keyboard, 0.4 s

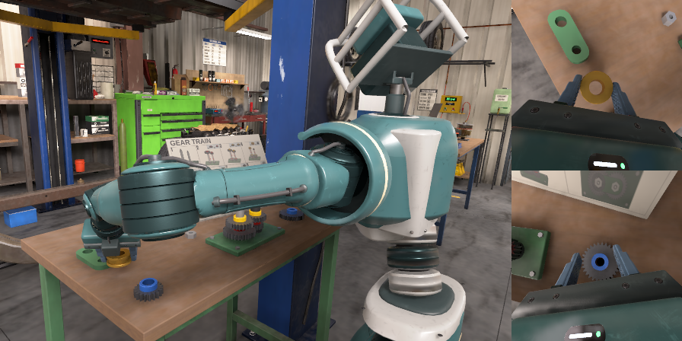R 143 372 1227, -55 81 19, 31 -1 95, 58. L -298 385 753, -12 82 57, 98 0 20, 54. Base. Camera 1305, 1 22 98, 100 -4 0

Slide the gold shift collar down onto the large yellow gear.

L> d54 r56 w45 q1 x11
